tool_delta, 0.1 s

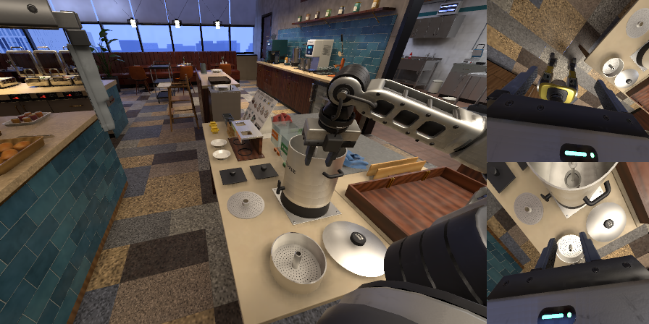R 202 269 427, 3 96 27, 99 0 -11, 44. L -188 64 146, 0 100 0, 78 0 63, 110. Base. Camera 596, 0 54 84, 100 0 0

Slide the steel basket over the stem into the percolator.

R447486501501492497503 L500500501 B500500500
